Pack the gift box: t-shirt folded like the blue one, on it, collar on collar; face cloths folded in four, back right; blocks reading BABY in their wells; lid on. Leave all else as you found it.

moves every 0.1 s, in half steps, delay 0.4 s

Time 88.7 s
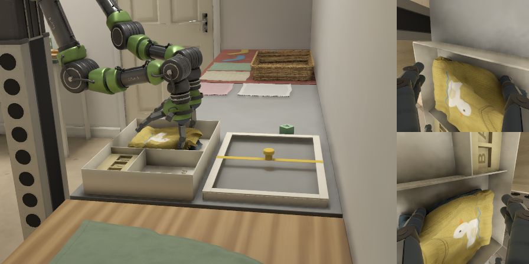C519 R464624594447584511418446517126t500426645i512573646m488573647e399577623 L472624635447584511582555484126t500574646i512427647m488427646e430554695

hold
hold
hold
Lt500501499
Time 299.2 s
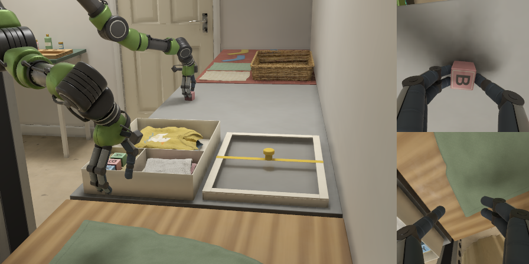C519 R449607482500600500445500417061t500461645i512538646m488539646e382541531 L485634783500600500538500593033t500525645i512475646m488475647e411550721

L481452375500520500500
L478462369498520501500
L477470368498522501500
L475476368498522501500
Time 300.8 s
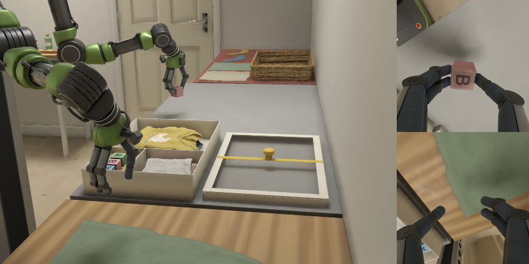C519 R449607482500600500445500417061t500461645i512538646m488539646e382541531 L473612713500600501573499569033t500525645i512475646m488475647e376568691

L469494369497528499500
L468496372498528501500
L470498375498528501500
L470496371498528501500
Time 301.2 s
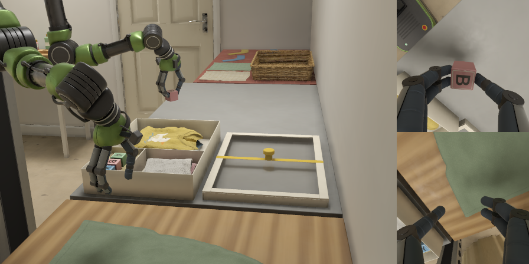C519 R449607482500600500445500417061t500461645i512538646m488539646e382541531 L468611692500600501582500557033t500525645i512475646m488475647e369569689

L468498367498528501500
L466498368498528501500
L466498373498528501500
L466498373497530499500
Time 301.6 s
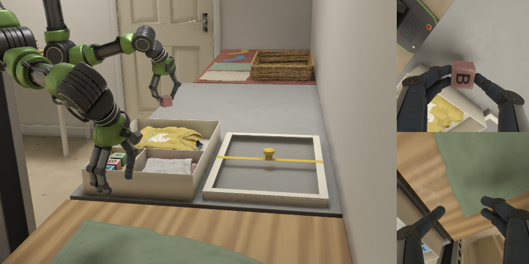C519 R449607482500600500445500417061t500461645i512538646m488539646e382541531 L464610674500600501589500546033t500525645i512475646m488475647e366569688

L464500372498530501500
L462502372498530501500
L460500373498530501500
L460502373498530501500
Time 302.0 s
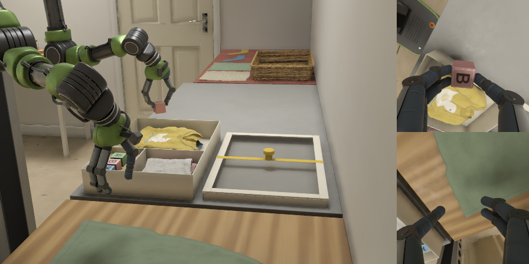C519 R449607482500600500445500417061t500461645i512538646m488539646e382541531 L459610651500600501595500530033t500525645i512475646m488475647e367569687

L459500371498532501500
L459502371498532501500
L457502372498530501500
L457504372498528501500
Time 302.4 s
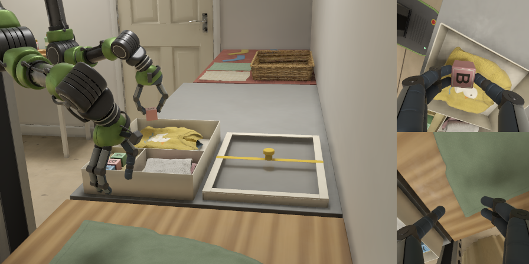C519 R449607482500600500445500417061t500461645i512538646m488539646e382541531 L454610631500600501599500515033t500525645i512475646m488475647e370569684

L457504372497526499500
L459506371497524499500
L460510373499522498500
L463524379500518500500
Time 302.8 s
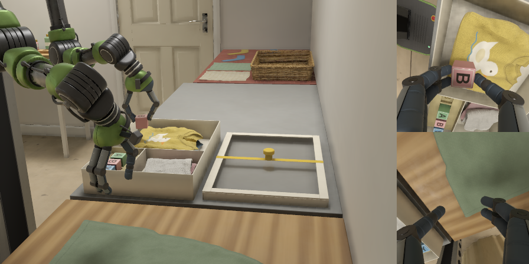C519 R449607482500600500445500417061t500461645i512538646m488539646e382541531 L447611611500600501600500498033t500525645i512475646m488475647e374568677

L468538391498514501500
L476536423
hold
hold
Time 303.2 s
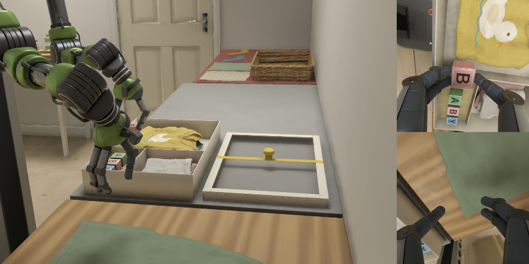C519 R449607482500600500445500417061t500461645i512538646m488539646e382541531 L441612591500600501599500485033t500525645i512475646m488475647e377566668

hold
hold
hold
L499508498500502500500
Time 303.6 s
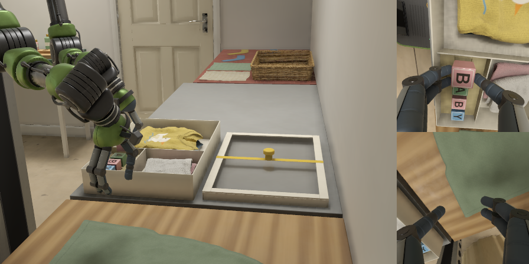C519 R449608481500600500445500417061t500461645i512538646m488539646e382541532 L438617579500600500598500481033t500525645i512475646m488475647e380563659

L498518496
L498524496
L497522499
L498520501
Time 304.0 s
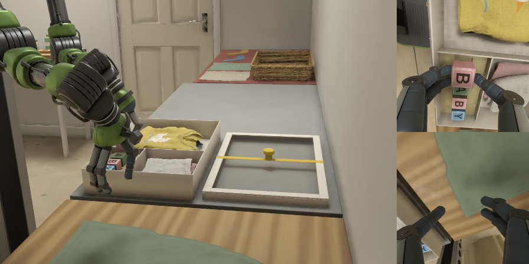C519 R449607482500600500445500417061t500461645i512538646m488539646e382541532 L438618579500600500598500480033t500525645i512475646m488475647e380563659

L499516503
L499512503
Lt500488497i500510497m500511496
hold
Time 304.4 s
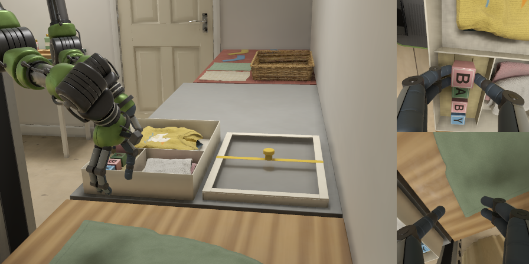C519 R449607482500600500445500417061t500461645i512538646m488539646e382541531 L438621578500600500598500480033t500525645i512475646m488475647e380562658

hold
hold
L497502503
L497506503
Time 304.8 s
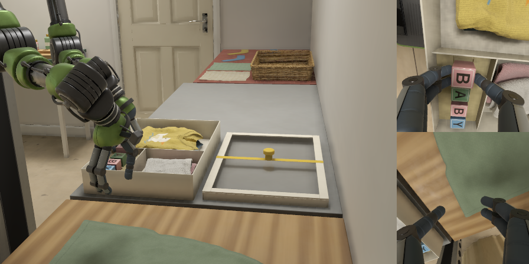C519 R449607482500600500445500417061t500461645i512538646m488539646e382541531 L438623578500600500598500480033t500525645i512475646m488476646e380562658

L497508503
L497510503
L496510502
L496512502
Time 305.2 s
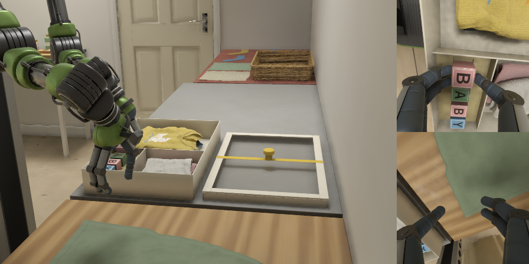C519 R449607482500600500445500417061t500461645i512538646m488539646e382541531 L438623578500600500598500480033t500526645i512476646m488476646e380562658

L498514501
L498514501
hold
hold
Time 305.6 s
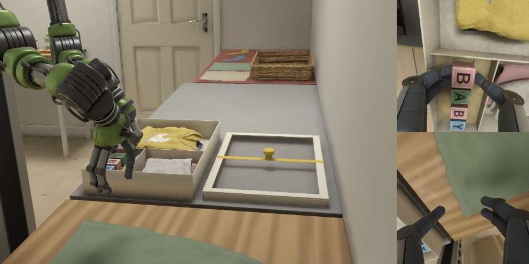C519 R449607482500600500445500417061t500461645i512538646m488539646e382541531 L438624578500600500598500480033t500526645i512476646m488476645e380562658

hold
Lt500491498i500507499m500508499
Lt500497500i500502500m500503500
L499500503t500501500i500499500m500499500
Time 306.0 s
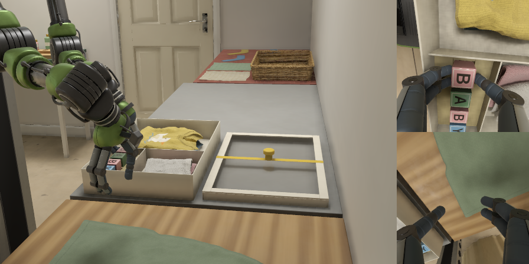C519 R449607482500600500445500417061t500461645i512538646m488539646e382541531 L438626578500600500598500480033t500526645i512476646m488476646e380562658

Lt500502500i500498500m500498500
Lt500502500i500498500
hold
Lt500503500i500497500m500497500
Lt500504500i500497500
Li500497500m500497500
Li500498500m500497500
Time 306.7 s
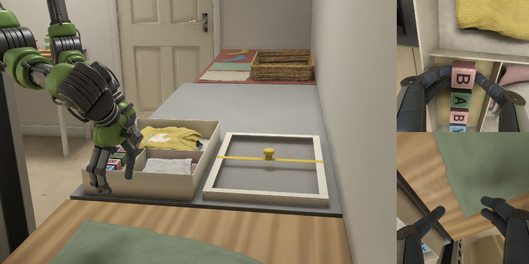C519 R449607482500600500445500417061t500461645i512538646m488539646e382541531 L438627578500600500598500480038t500528645i512473646m488473646e380562658

L499496503t500502500i500497500m500497500
L499486503
L499474503t500502500i500497500m500497500
L499464503
L500456504t500503500i500497500m500497500
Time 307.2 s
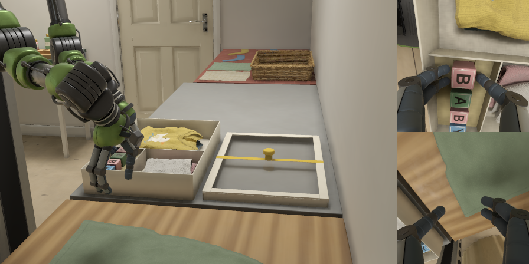C519 R449607482500600500445500417061t500461645i512538646m488539646e382541531 L438627578500600500598500480045t500532645i512470646m488470646e380562658

L502450510t500502500i500498500
L506444519t500503500i500497500m500497500
L510442526
L511444528
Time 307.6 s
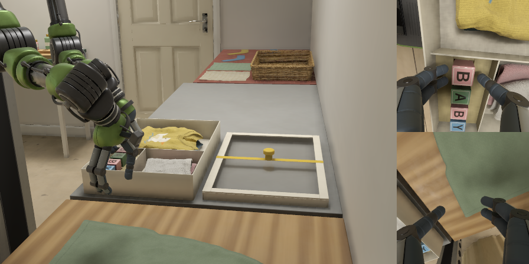C519 R449607482500600500445500417061t500461645i512538646m488539646e382541531 L438625578500600500598500480049t500534645i512467646m488468646e380562658

L508458523
hold
hold
hold
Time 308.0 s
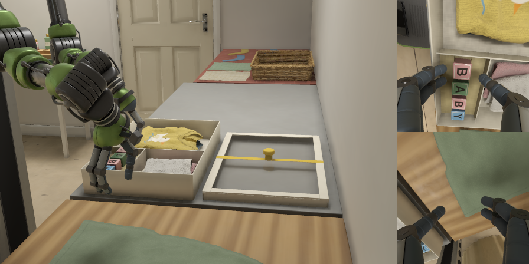C519 R449607482500600500445500417061t500461645i512538646m488539646e382541531 L439616580500600500598500480055t500537645i512464646m488464646e380563660

hold
L503494536500496500500
L508492571500490500500
L509490601500486500500
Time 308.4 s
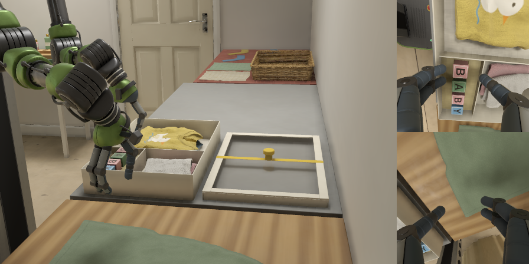C519 R449607482500600500445500417061t500461645i512538646m488539646e382541531 L440611582500600500598500480056t500537645i512464646m488464646e380563661

R500496509 L509490612500486500500
R510498537499504498500 L506490616500484500500
R524498568499506498500 L506492616502484499500t500501500
R534500594500508500500 L505492617502484499500
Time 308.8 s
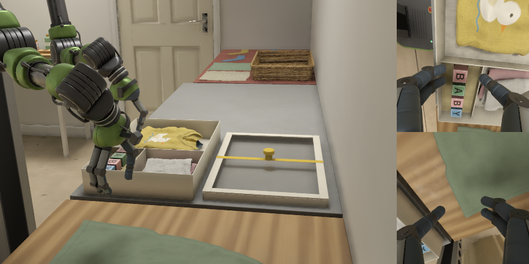C519 R449608481500600500445500417061t500461645i512538646m488539646e382541531 L441610588500600500598500482056t500537645i512464646m488464646e379564663

R539498605500510500500 L503494617502484499500
R540500612500510500500 L502494616500484500500
R540500612500510500500 L502496616500484500500i500499500m500499500
R540502612500510500500 L499496615500484500500
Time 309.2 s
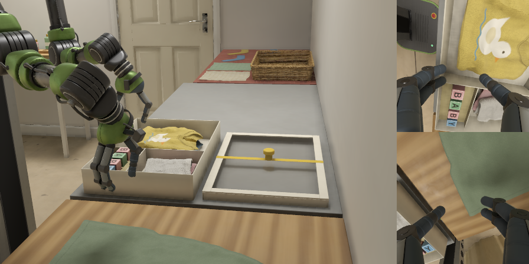C519 R451608487500600500443500418061t500461645i512538646m488539646e382543534 L442609605500600500600500491056t500537645i512464646m488464646e374567674

R540502612500510500500 L497498615502484499500
R538502612500510500500 L495498614502482499500
R538502612499510498500 L493498615502482499500t500501500
R538504612499510498500 L489498617500482500500
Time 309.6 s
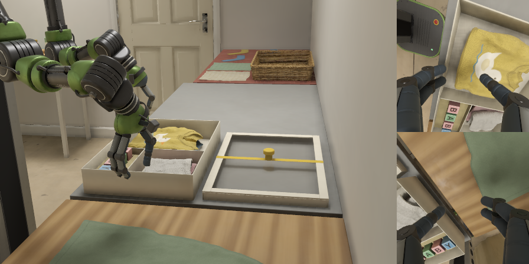C519 R458608504500600500439500421061t500461645i512538646m488539646e381550544 L443608623500600500600500499057t500538645i512464646m488464646e368569684

R538506612499512498500 L488500618500482500500
R537506611500512500500 L485500617500482500500
R535508611500512500500 L484500615502482499500i500499500m500499500
R535510611502510499500 L481500614502482499500
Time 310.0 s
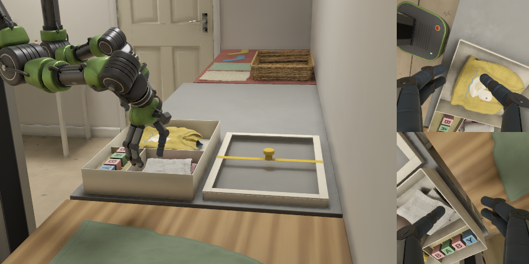C519 R464608521500600500435500424061t500461645i512538646m488539646e380554553 L443608640500600500600500508058t500538645i512463646m488463646e360569692

R535512611502510499500 L479498613502484499500
R533516612502510499500 L476498612500484500500
R534516610500510500500 L477498605500484500500
R534518610499510498500 L482500576
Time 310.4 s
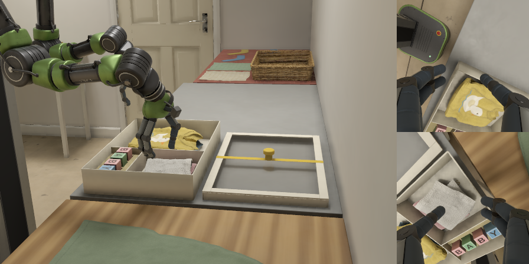C519 R470610538500600499430499428061t500461645i512538646m488539646e380557561 L441608658500600500598500518058t500539645i512463646m488463646e350568697

R534518610499512498500m500499500 L489500544502492499500
R533518610499512498500 L493500519
R531518602500510500500
R521512576502508499500
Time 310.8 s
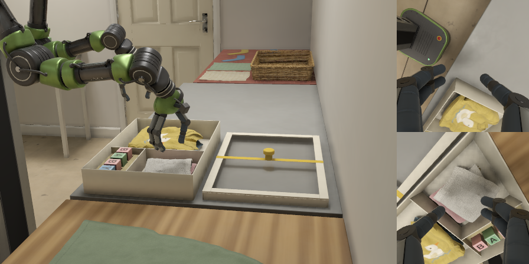C519 R476612555499600500426499432061t500461645i512538646m488539646e380558568 L438608675500600499596501526059t500539645i512463646m488463646e340566697

R512508545
hold
hold
hold
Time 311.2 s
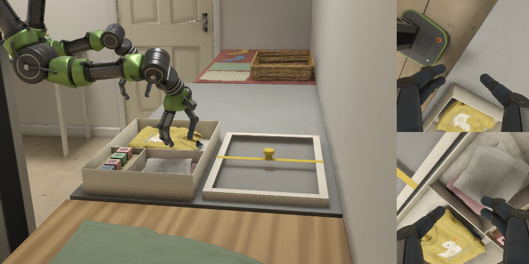C519 R481615571500600499423499437060t500461645i512538646m488538646e382558574 L437608679500600500596500529059t500539645i512463646m488463646e337565696

R497498499
hold
hold
hold
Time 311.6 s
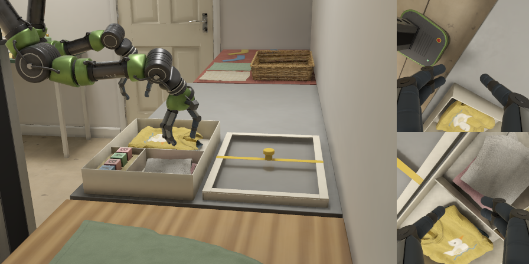C519 R482616575500600500422500438060t500461645i512538646m488538646e383557576 L437608679500600500596500529059t500539645i512463646m488463646e337565696

R499498498
hold
hold
R497498499
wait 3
B505501500
B514503500
B525506500
B535508500
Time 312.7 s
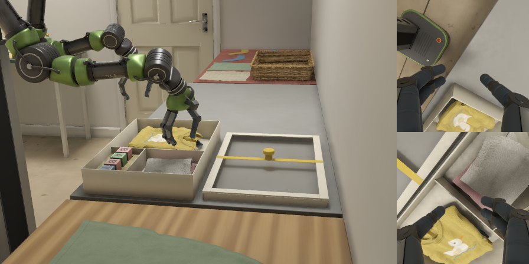C519 R482616575500600500422500438060t500461645i512538646m488538646e383557575 L437608679500600500596500529059t500539645i512463646m488463646e337565696

B543510500
B550511500
B554513500
B557513500
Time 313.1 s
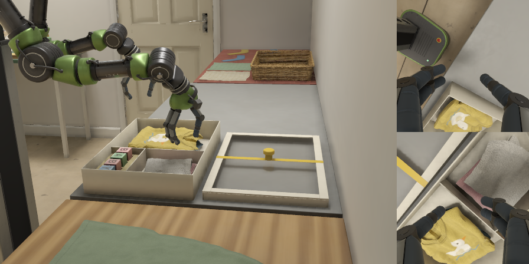C519 R487615575501600500422500438060t500461645i512538646m488538646e388557575 L441608679500600500596500529059t500539645i512463646m488463646e343565696

B557513499
B556513499
B552513500
B547511500
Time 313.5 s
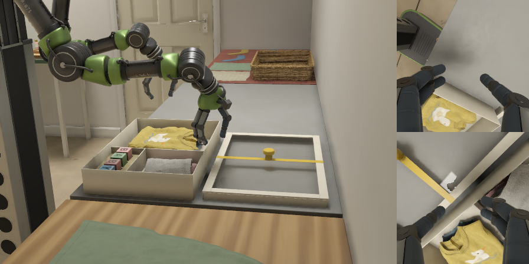C519 R508616574500600500422500438060t500461645i512538646m488538646e409557575 L463608679500600500596500529059t500539645i512463646m488463646e363565696

B540509500
B531507500
B521505500
B511502500
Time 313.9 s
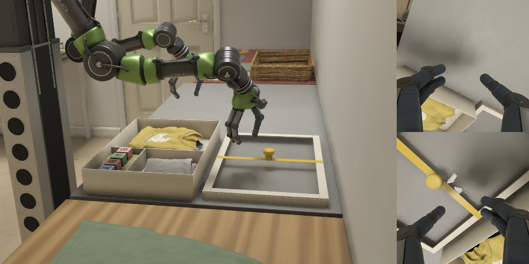C519 R533616574500600500422500438060t500461645i512538646m488538646e433557575 L487608678500600500596500529059t500539645i512463646m488463646e387565696

hold
hold
L497498499
hold
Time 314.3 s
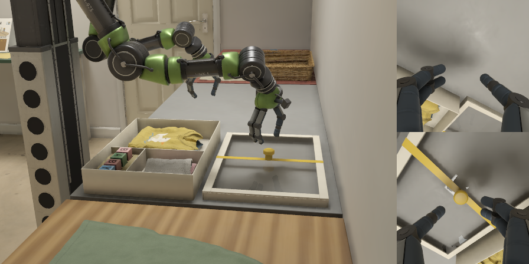C519 R547616574500600500422500438060t500461645i512538646m488538646e446558575 L501608678499600500596500529059t500539645i512463646m488463646e401565696

hold
R503516501t500501500i500499500
R503530501t500505500i500497500m500497500
R501540502t500502500m500498500
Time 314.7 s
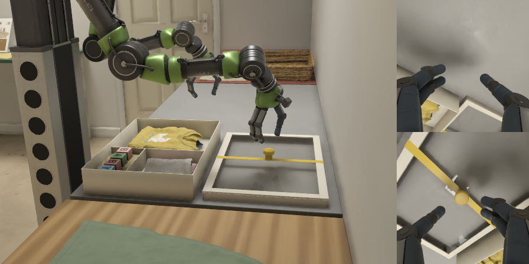C519 R547616574500600500422500438060t500461645i512538646m488538646e447558575 L501608678500600500596500529059t500539645i512463646m488463646e402565696

R503544503t500505500i500496500m500496500
R503542501t500501500i500498500m500498500 L496498500
R503538501t500504500i500497500m500496500
R500536500t500501500m500498500
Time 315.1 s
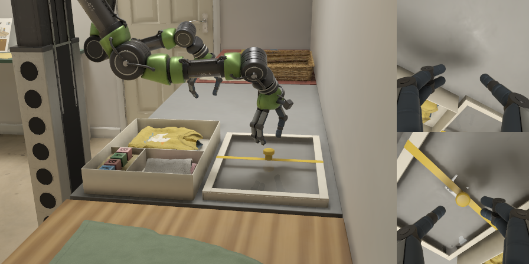C519 R548618574500600500422500438058t500462645i512538646m488537646e448557575 L502608678500600500596500529059t500539645i512463646m488463646e402565695

R498534501t500504500i500497500m500497500
R497532499t500501500
R497530499t500505500i500496500m500495500
R497522499t500500501i500499500m500499500
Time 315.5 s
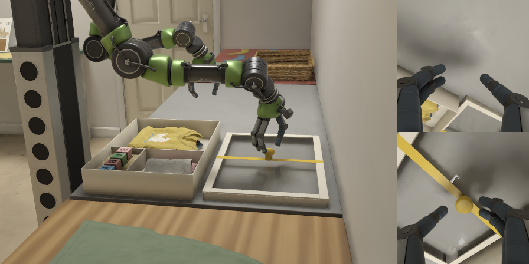C519 R548624574500600500422500438052t500465645i512534646m488534647e450556575 L502608678500600500596500529059t500539645i512463646m488463646e402565695

hold
hold
R498500501t500502500i500498500m500498500
Rt500504499m500497500
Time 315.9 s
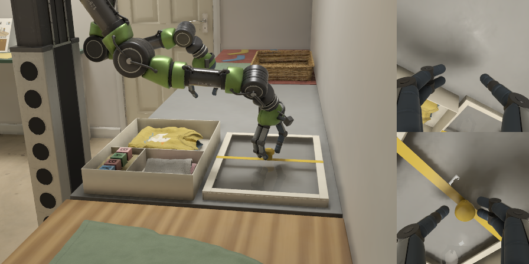C519 R549630574500600500422500438046t500469645i512531646m488531647e451556574 L502608678500600500596500529059t500539645i512463646m488463646e402565696

Rt500504500i500497500m500497500
Rt500504499m500497500
Rt500510497i500492498m500492498
Rt500502500i500499500m500499500
